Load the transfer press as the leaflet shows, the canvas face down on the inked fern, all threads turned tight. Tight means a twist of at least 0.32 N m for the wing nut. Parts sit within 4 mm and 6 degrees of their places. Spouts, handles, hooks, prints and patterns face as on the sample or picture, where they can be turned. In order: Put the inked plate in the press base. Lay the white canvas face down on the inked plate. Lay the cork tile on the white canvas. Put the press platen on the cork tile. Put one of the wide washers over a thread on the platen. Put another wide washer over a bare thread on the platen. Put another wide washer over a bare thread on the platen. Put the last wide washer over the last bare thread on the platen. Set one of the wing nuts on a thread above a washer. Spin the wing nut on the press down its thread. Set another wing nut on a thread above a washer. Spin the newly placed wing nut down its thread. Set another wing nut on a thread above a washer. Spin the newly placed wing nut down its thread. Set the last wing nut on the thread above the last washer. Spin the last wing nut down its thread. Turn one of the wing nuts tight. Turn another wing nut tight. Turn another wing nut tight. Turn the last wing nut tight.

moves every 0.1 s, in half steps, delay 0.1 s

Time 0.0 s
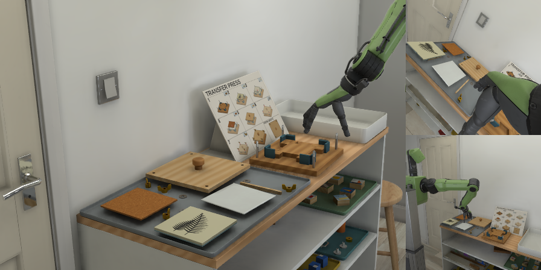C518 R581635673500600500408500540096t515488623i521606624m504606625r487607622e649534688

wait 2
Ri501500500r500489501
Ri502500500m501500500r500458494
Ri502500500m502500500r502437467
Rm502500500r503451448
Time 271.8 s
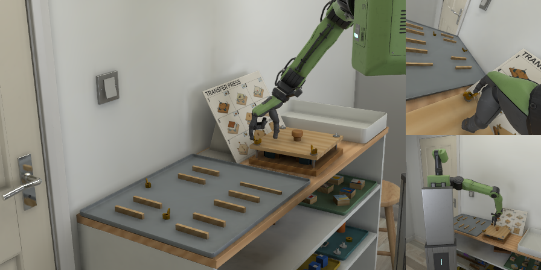C518 R544663752501600494401501490044t515508625i516590625m506544574r490540566e604557738

R521500512500496494500i498498500
R521498506500494494500i499496500
R521498502498494494500i499495500
R517500495496496495500i500494500
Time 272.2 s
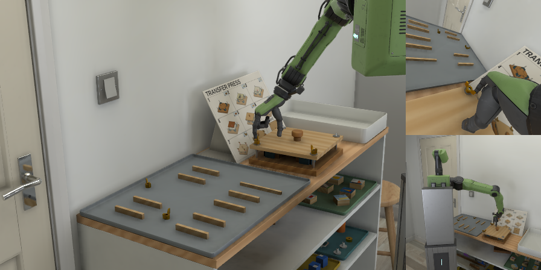C518 R549663753506600494401506485044t515508625i514589625m506544574r490540566e602555739

R512500492497498497500i500494500
Ri501494501
Ri501494501
hold
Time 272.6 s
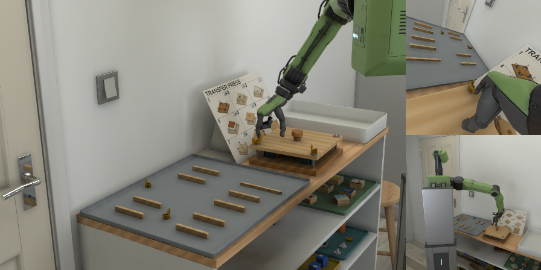C518 R550663753508599493401506485042t515508625i514586626m506544574r490540566e602554739

Ri501495500
hold
R501498497500498500500i502496500
R498494501
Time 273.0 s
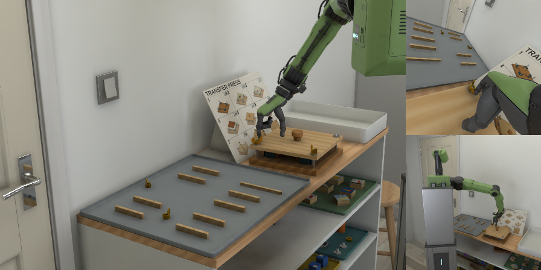C518 R550663752508599493401506484041t515508625i515584625m506544574r490540566e602554739

R495488506500494500500
R496478508497488499500
R494472506493484498500i499502500
R479472507494488500500i499503500
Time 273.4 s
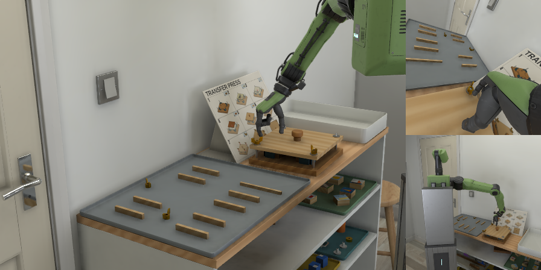C518 R549659754509599491403507477040t515508625i516582626m506544574r490540566e599552740

R462476505499494504500i499503500
R451484505507502508500
R456494501509508510500
R472498498
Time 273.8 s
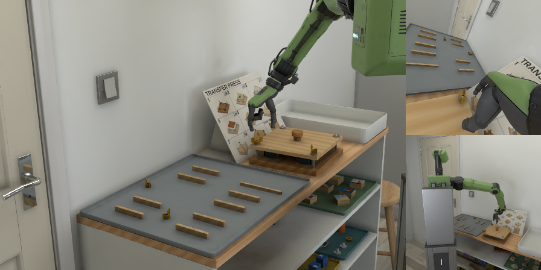C518 R540656755504600494403503477041t515508625i515585626m506544574r490540566e596551740

R491500499503502503500
hold
hold
hold
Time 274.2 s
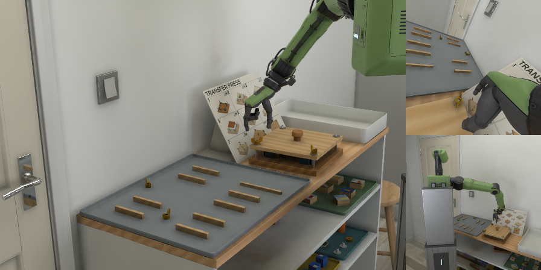C518 R538656755503600495403502477041t515508625i515585626m506544574r490540566e596551740

hold
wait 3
R486496483498498501500t500501500i500497500
R472492463498496501500t500510500i500489500
R456492447500496506500i500489500
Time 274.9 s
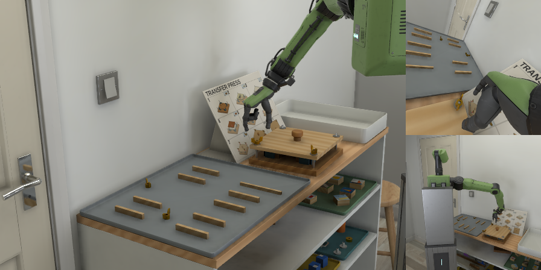C518 R536655751503600494403501476037t515510625i515581626m506544574r490540566e595550740

R448496434500500513500t500510500i500488500
R447500429500508519500t500509500i500487500
R448506426501516525500t500509500i500494500
R450508426502522527500t500511500i500493500
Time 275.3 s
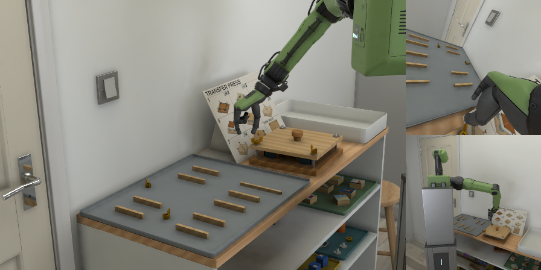C518 R524656737490599494402489481017t515523625i515566626m506544574r490540566e599556739

R448508426499526525500t501510498i502488497r500500499
R446508427497528524500t500503499i500497499r499500500
R443510425496528522500t500501500i500501500r499500500
R442510426495528518500r500500501
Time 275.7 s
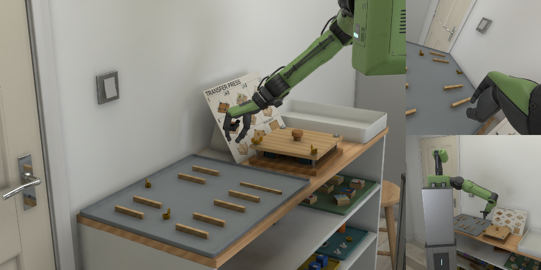C518 R512657722472596497404472501007t515530624i516561625m506544574r489540566e608576730

R442510426494528514500r501500500
R438512423492526509500
R435514420491526505500
R435514413491524499500
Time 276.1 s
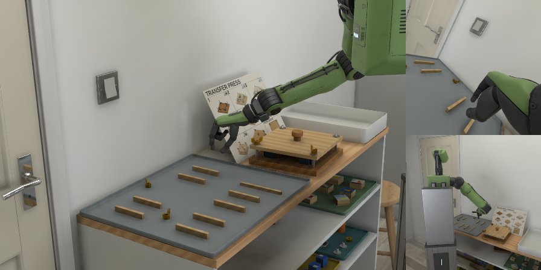C518 R499660705465594498408466521007t515531625i516562625m506544574r490540566e608600712

R434516407489520493500
R434518401488514489500
R436518396489508485500
R439516391490502480500
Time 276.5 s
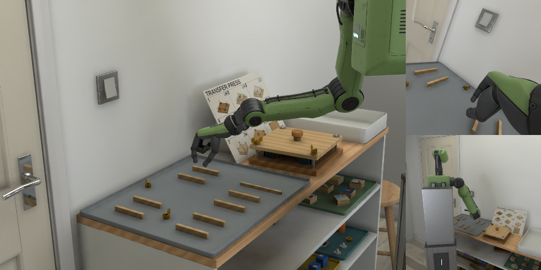C518 R485663685472596494409476534007t515531625i516562625m506544574r490540566e594616688

R443516390489498478500
R446516387491492478500
R448516386492486475500
R451514389494482475500
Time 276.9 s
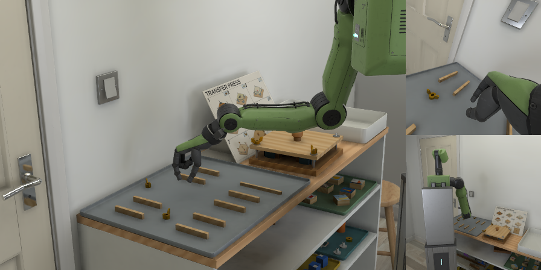C518 R474667661489599487405494530007t515531625i516562625m506544574r490540566e576619667

R454514399497480476500
R464518430500480481500
R473520460502486487500
R486522488503492491500
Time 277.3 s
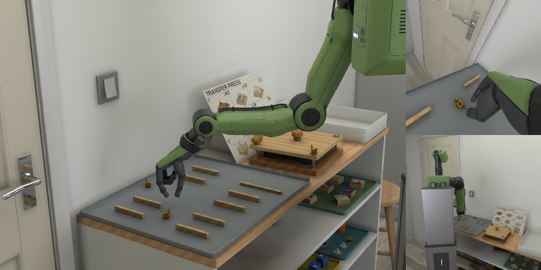C518 R467671645506599486402508517007t515531625i516562625m506544574r490540566e561614656

R492518502503496495500
R497512505
R499504503
hold
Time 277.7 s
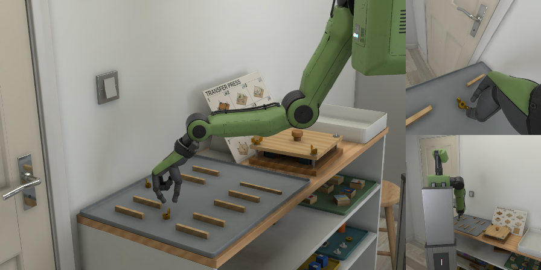C518 R466673645508599488402510515007t515531625i516562625m506544574r490540566e558613656

hold
hold
hold
R501500502
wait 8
R499508498
R497516499
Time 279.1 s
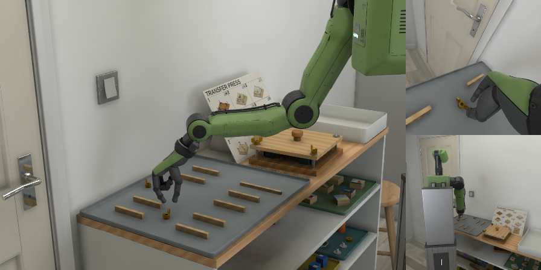C518 R466674646508599488402510516007t515531625i516562625m506544574r490540566e558613656

R497520499
R497520499
R497516499
R498514501
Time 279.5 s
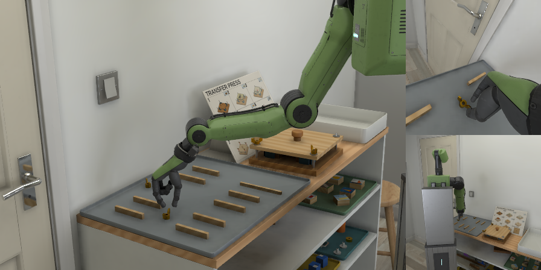C518 R465678645508599488402510515007t515531625i516562625m506544574r490540566e557612656

R500512500
R500512500
R500512500
R500512500
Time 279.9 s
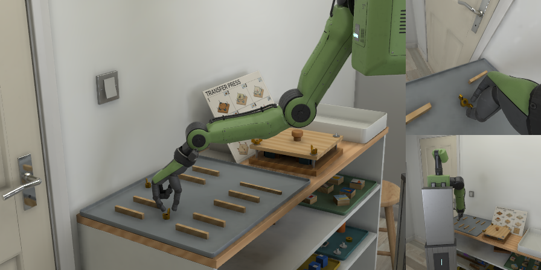C518 R465680645508599488402510515007t515531625i516562625m506544574r490540566e556612655

hold
hold
hold
Rt500506500i500496500
hold
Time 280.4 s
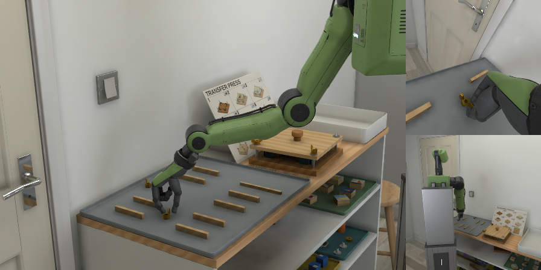C518 R465682645508599488402510515006t515532625i516561625m506544574r490540566e556612655

Rt500506500i500496500
Rt500505500i501496500
Rt500505500i501496500
Rt500505500i501496500
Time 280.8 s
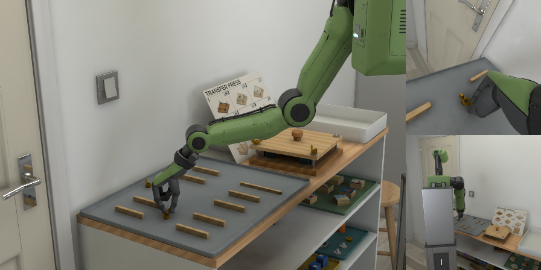C518 R465682645508599488402510515000t515539625i516556626m506544574r490540566e556612655

Rt500502499i500498499
Rt501506498i501494498m500500498r500500498
Rm500500497r500500497
Rt501507498i501494498m500500497
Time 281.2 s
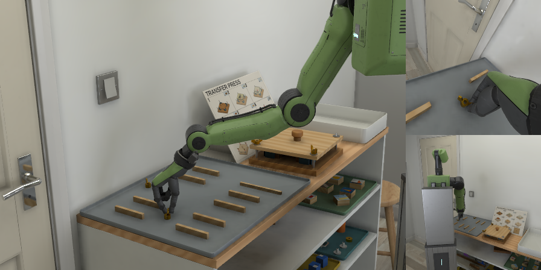C518 R465682646508599488402510515000t515540625i517555625m506544572r490540564e556612655

R500498500m500500497r500500497
R500494500m500500497r500500497
R500490500m500500497
R500488500m500500497r499501498
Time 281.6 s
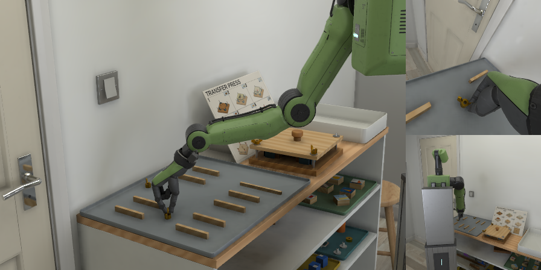C518 R465681646508599488402510515000t515540625i517555625m506544568r490540561e556612656

R500484500
R499480498
R499472498
R499466498
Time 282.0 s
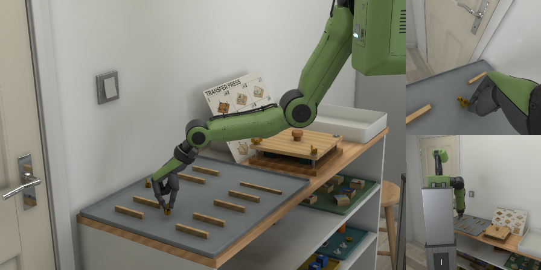C518 R465676645508599488402510515000t515540625i517555625m507544566r490541560e557613656

R500462500
R502466499
R502476499499500498500
R500488500
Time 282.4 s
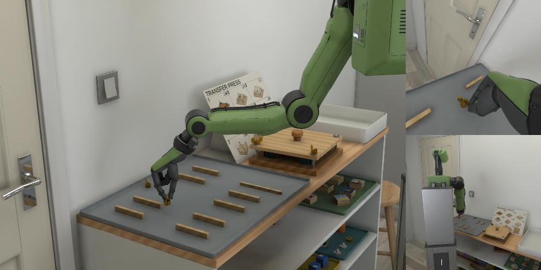C518 R465670645509599488402510516000t515540625i517555625m507544566r490541560e558613656

hold
R500500500
R502500499500500500500
hold
hold
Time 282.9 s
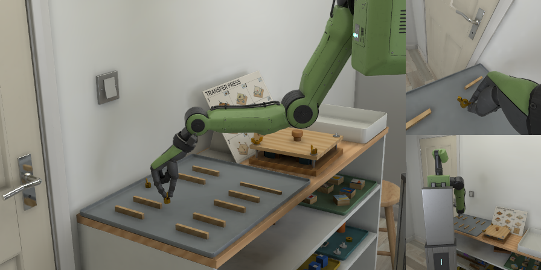C518 R465669645509599488402511516000t515540625i517555625m507544566r490541560e558613656

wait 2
R497500499
hold
R499500498
hold
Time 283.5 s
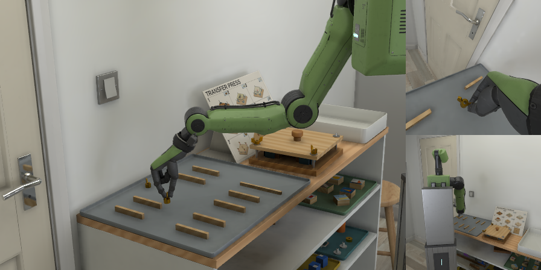C518 R465669645509599488402511516000t515540625i517555625m507544566r490541560e558613656

hold
R505492503499502504500
R511486509498506507500t502506498
R523484528497510511500
R534486550497516518500
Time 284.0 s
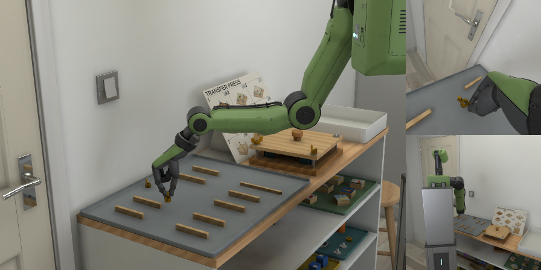C518 R466667647505599486402507518000t515540624i517555625m507544566r490541560e563615658

R544490581498522521500
R550494606501524523500
R553496618503522524500
R553496618505518524500
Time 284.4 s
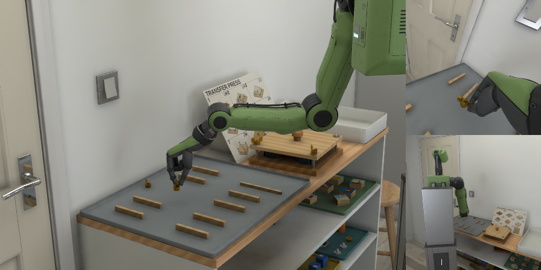C518 R475666665487598487406492533000t515540624i517555625m507544566r490541560e581619673

R553496618507514521500
R553494618505510517500
R555494617507504515500
R557494616508500512500
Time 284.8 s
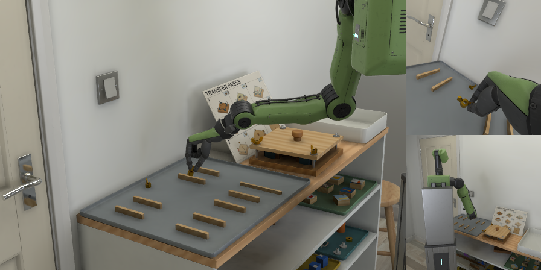C518 R488664693471595493412476541000t515540624i517555625m507544566r490541560e596613694

R559494616507498508500
R561496615506496505500
R562498613504494501500
R561498611503494497500
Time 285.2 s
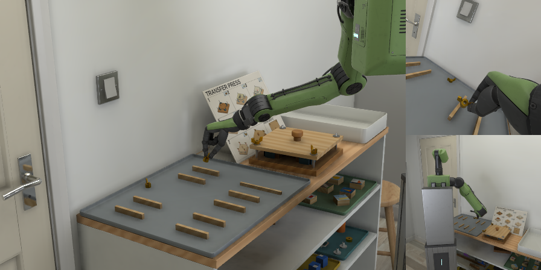C518 R499663714467594496412471538000t515540624i517555625m507544566r490541560e606597716

R563498610501494491500
R565498610503494489500
R567498609502496485500
R571496608499498484500
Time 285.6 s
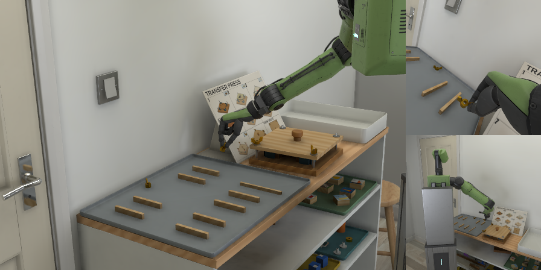C518 R513663738473596496409476533000t515540624i517555625m507544566r490541560e607578730

R574494605497500482500
R577492600496502480500
R582492596495506478500
R585490593493510479500
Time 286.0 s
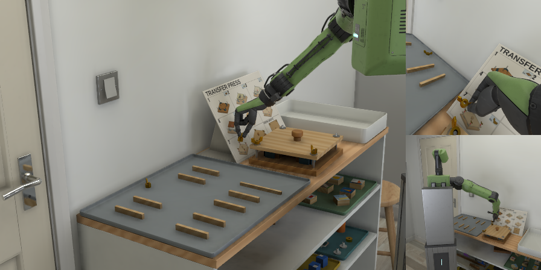C518 R529662760486599493407489534000t515540624i517555625m507544566r490541560e605563736

R587486592492512481500
R587480590493514483500
R589476590493520485500
R589476584493524490500
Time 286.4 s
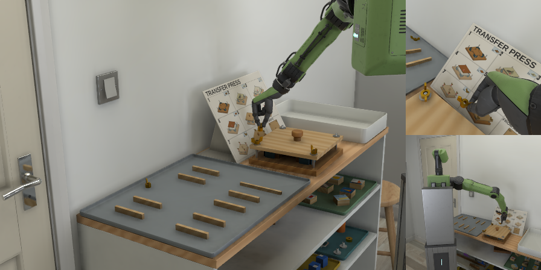C518 R548658779498599488410503543000t515540624i517555625m507544566r490541560e603557738

R583482573494526495500
R575490559498526501500
R559502540499522504500
R543512524502518506500
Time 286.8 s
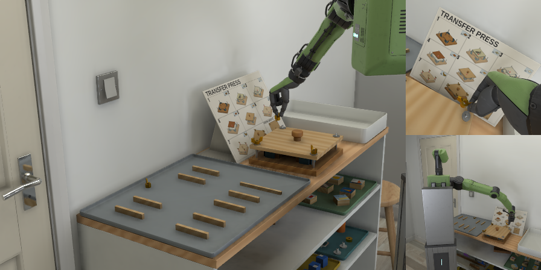C518 R567655794497599485420506560000t515540624i517555625m507544566r490541560e607559737

R523512512501510504500
hold
hold
hold
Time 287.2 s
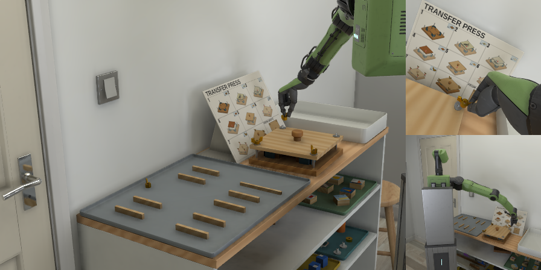C518 R569657796494599486423505564000t515540624i517555625m507544566r490541560e609562736

hold
hold
hold
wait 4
R499504496501504502500
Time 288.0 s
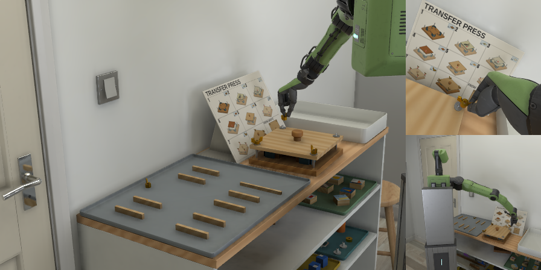C518 R569657796494599486423505564000t515540624i517555625m507544566r490541560e609562736

R496510495501506502500
R494512494501508502500
R492512496501508502500
R495512497501508502500
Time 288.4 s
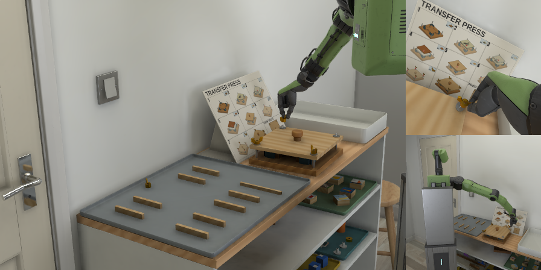C518 R568659795492599487426503568000t515540624i517555625m507544566r490541560e610563736

R499510496500508500500
R499508498500508500500
R500506500500508500500
R499504498500506500500
